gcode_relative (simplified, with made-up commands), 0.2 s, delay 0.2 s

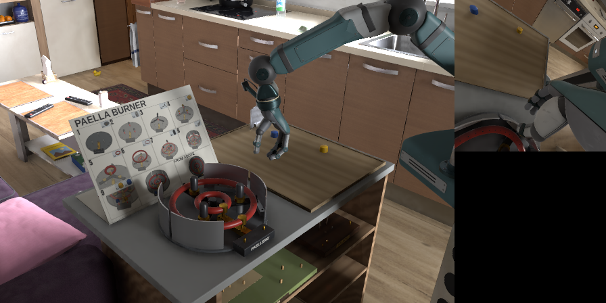R 258 540 165, -8 43 -90, -1 -90 -43, 30, tips 15 24 124, 21 69 125, 4 69 125. Base. Camera -802 926 751, 86 -23 -46, -25 -97 1

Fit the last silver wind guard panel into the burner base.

G91 G1 X45.6 Y-4.2 Z0.5 A4.3 B-1.2 C7.2 S29.5
